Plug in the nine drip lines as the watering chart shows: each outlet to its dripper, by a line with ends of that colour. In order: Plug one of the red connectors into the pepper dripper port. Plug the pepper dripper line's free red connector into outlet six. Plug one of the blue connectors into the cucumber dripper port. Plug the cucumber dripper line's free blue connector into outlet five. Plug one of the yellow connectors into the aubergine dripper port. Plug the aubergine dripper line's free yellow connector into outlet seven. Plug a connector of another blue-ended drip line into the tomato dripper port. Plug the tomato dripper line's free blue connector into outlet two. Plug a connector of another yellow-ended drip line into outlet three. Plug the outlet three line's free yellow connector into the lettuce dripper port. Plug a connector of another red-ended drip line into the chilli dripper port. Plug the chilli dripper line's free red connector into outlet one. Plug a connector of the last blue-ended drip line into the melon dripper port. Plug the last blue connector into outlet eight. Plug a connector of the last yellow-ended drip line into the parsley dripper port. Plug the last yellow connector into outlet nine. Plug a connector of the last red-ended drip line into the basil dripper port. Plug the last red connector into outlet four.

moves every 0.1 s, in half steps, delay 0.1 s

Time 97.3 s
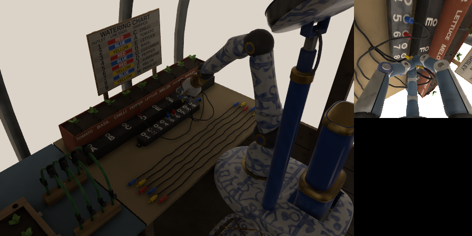C538 R505721574462580547467441574000t500497642i511501645m490504646e566617496

R498558540527464497500
R488568525520464502500
R485564514511468504500
R486554508506474506500
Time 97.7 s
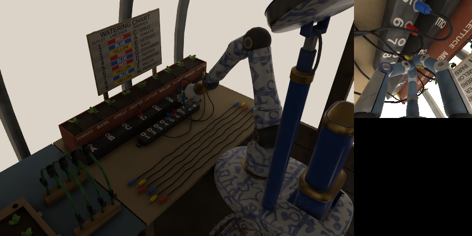C538 R504733582451572549449430551000t500497642i511501645m490504646e569623514

R492536507502484505500
R496522502497490505500t500508495i479494488m521490486
R498512499
hold
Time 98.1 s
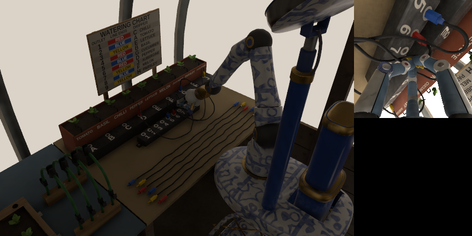C538 R502740584443569544447428544000t500497642i511500645m490504646e574629527

R498502499
hold
hold
R500498500
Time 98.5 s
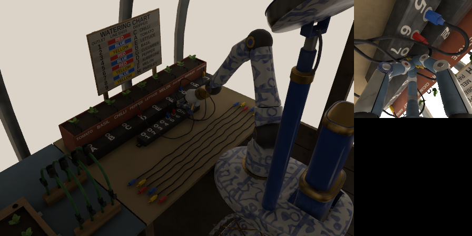C538 R502740583442569543447428544000t500497642i511500645m490504646e574630527

R501494498
R503492499
R503490499
R501490498
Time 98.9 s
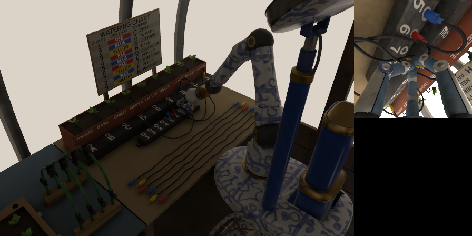C538 R502739583443569543447428544000t500497642i511500645m490504646e575629527

R501492498
R501496498
hold
hold
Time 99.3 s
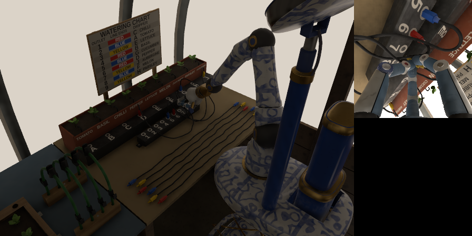C538 R503737583443569543447428544000t500497642i511500645m490504646e576628525

R500500504
R502502508
R504502509
R505504512
R503504511t500509495
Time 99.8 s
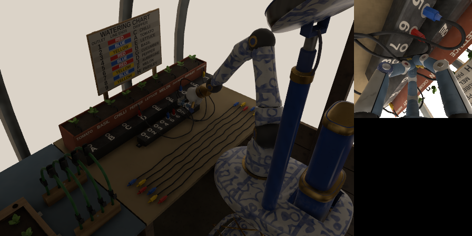C538 R503738584443569543447428544000t500497642i511500645m490504646e577629526

R502502508
hold
Rm521489486
hold
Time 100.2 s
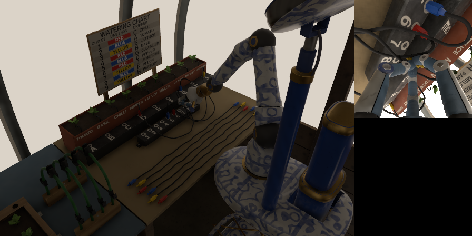C538 R504738586442569543447428544000t500498642i511500645m491504646e577630527

hold
R500494500
R500488500
R498482495497502501500
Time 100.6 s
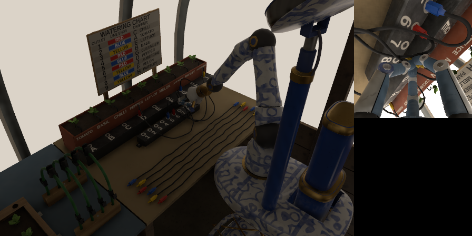C538 R504738586443569543447428544000t500498643i511500645m491504646e577629527

R497478489493506501500
R490476478484514500500m521489485
R483480465474522501500
R478488450464530503500
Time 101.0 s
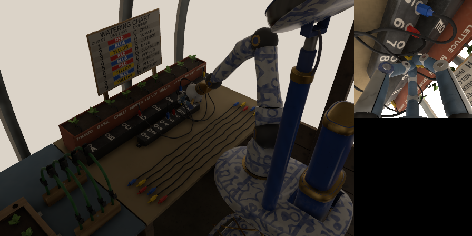C538 R503733583445572542449431552000t500498643i511500645m491504646e578626523

R475494440457536503500
R471496433455538502500
R471498433452538503500
R469498432452538503500
